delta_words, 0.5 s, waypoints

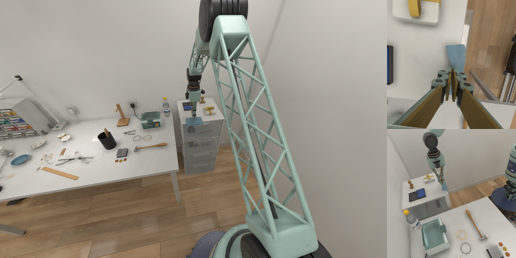R 3 644 872, 1 100 -1, 18 -1 -98, 1. Camera 829, 0 67 74, 100 0 0

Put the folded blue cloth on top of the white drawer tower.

R left 12 down 14 away 65 tipaway 1 close 1
